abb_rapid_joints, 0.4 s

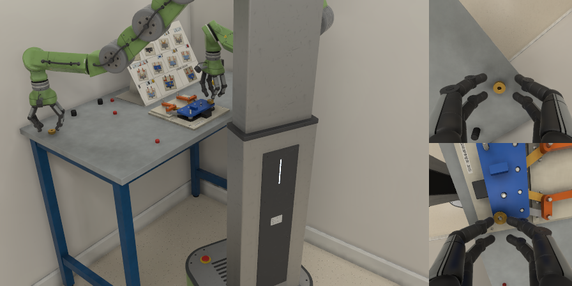R joints -35 -28 49 87 129 136 149, 343 -14 77, 0 0 -100, 96 26 1, 20, tips 18 -18 146, 18 18 147, -18 18 147, -18 -18 147. L joints 52 43 -7 54 144 110 -14, 422 628 41, 0 0 -100, 29 96 0, 47, tips 18 32 146, 18 -31 147, -18 -31 146, -18 31 146. Torso joints 830. Base. Camera -1185 742 776, 79 -39 -48, -45 -89 -1
T_ROB_R: MoveAbsJ [-34.9,-27.9,48.5,86.7,128.9,136.0,148.5], vmax, fine, tool0;
T_ROB_R: g_MoveTo 20.0;
T_ROB_R: Set_thumb [18.3,-17.8,146.3];
T_ROB_R: Set_index [18.4,18.2,146.7];
T_ROB_R: Set_middle [-18.4,18.1,146.5];
T_ROB_R: Set_ring [-18.4,-18.3,146.6];
T_ROB_L: MoveAbsJ [51.6,43.0,-7.0,54.4,144.4,110.2,-14.1], vmax, fine, tool0;
T_ROB_L: g_MoveTo 46.7;
T_ROB_L: Set_thumb [18.5,31.5,146.5];
T_ROB_L: Set_index [18.4,-31.2,146.6];
T_ROB_L: Set_middle [-18.4,-31.2,146.2];
T_ROB_L: Set_ring [-18.4,31.1,146.4];
Set_torso [830.0];
Set_base [0.0,0.0,0.0];

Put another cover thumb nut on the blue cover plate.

T_ROB_R: MoveAbsJ [-28.6,-34.9,57.3,83.0,130.6,132.8,94.1], vmax, fine, tool0;
T_ROB_R: g_MoveTo 20.2;
T_ROB_R: Set_thumb [18.3,-17.9,146.3];
T_ROB_R: Set_index [18.4,18.1,146.8];
T_ROB_R: Set_middle [-18.4,17.6,146.1];
T_ROB_R: Set_ring [-18.4,-18.3,146.3];
T_ROB_L: MoveAbsJ [51.6,43.1,-7.0,54.3,144.5,110.1,-14.0], vmax, fine, tool0;
T_ROB_L: g_MoveTo 46.6;
T_ROB_L: Set_thumb [18.5,31.2,146.6];
T_ROB_L: Set_index [18.4,-32.1,146.5];
T_ROB_L: Set_middle [-18.4,-31.1,146.2];
T_ROB_L: Set_ring [-18.4,31.2,146.3];
Set_base [0.1,0.2,0.0];
